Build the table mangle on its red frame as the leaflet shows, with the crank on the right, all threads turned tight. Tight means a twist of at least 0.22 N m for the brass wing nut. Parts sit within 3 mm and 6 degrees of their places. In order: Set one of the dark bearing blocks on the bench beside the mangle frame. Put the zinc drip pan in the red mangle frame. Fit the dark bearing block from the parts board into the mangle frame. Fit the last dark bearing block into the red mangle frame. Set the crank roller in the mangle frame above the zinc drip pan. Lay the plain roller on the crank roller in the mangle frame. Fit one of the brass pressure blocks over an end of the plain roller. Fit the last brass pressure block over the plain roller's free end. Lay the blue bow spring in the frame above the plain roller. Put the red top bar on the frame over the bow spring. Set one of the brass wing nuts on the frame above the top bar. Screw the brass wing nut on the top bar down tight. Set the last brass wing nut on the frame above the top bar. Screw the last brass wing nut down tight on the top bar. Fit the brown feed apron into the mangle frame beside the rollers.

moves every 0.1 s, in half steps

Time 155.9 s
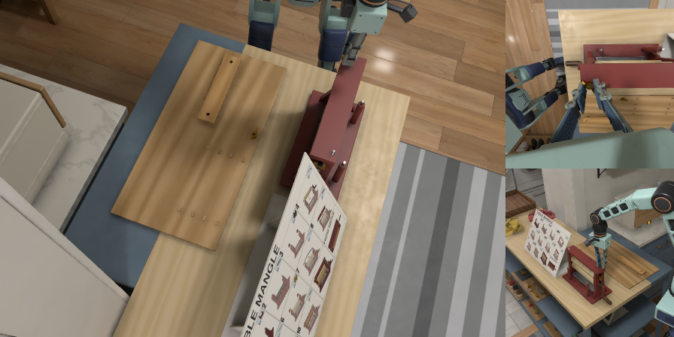C565 R567718425499600500491500400019e577605501

R500500500500408500500
R500500500500390500500
R500500500500388500500
R500500500502390500500
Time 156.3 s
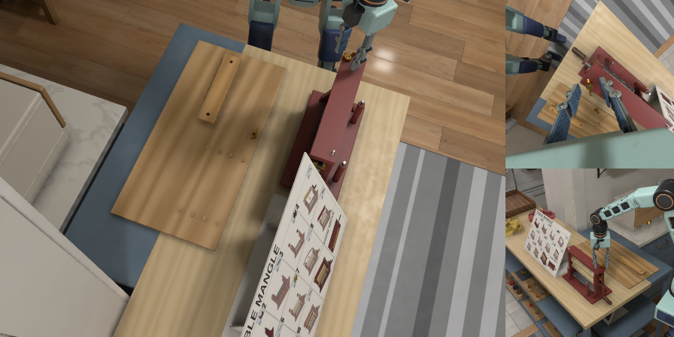C565 R567718425498600500563501423051e573604501

R500500500502392500500
R500500498502390500500
R500500500502392500500e492500500
R500500500500390498500
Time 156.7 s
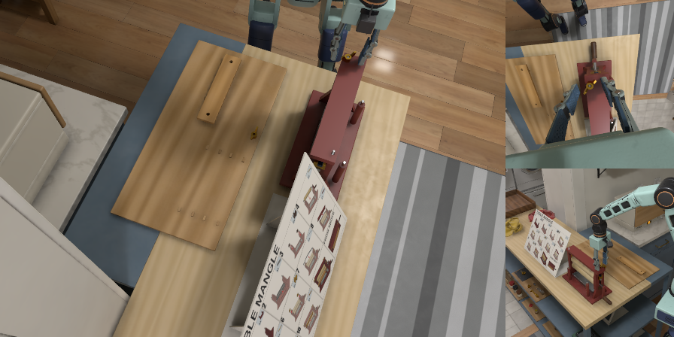C565 R567718425498600500600502494052e570604501

R500500500500388498500
R498500500502392500500
R500500500502390500500
R502500500500390500500
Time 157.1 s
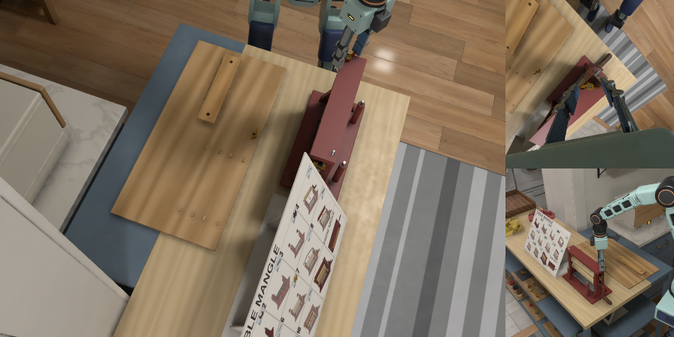C565 R567718425499600500571500571052e567604501

R500500500500394500467
R500500500500412500500
R500500500500442500500
R500500500500492500500
